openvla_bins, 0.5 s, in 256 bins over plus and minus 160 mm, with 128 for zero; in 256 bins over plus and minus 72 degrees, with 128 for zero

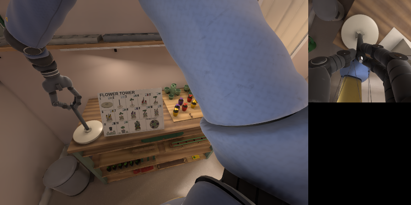R -465 16 599, 0 77 64, 74 -42 52, 6, tips 0 -17 177, 15 10 177, -15 14 178. Base. Head -25 39. Camera 647, 0 -77 -63

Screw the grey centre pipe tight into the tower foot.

128 127 130 128 206 192 0 128 128 128 128 128 128 128 128 128 128 128 128 128 128
